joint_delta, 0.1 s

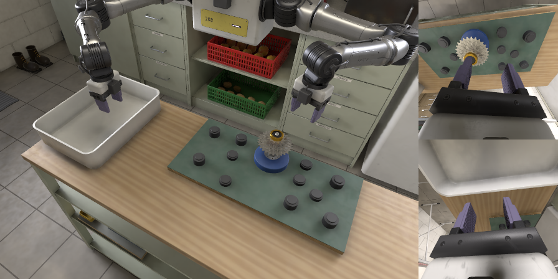R joints 84 29 -84 82 84 -92 -41, 602 -151 191, 0 0 -100, -100 -6 0, 55. L joints 64 84 -57 122 91 -97 -160, 381 436 242, 0 0 -100, 29 96 0, 60. Torso joints 332. Base. Camera 1103 520 813, -60 -35 -72, -50 87 0

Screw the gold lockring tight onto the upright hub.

done
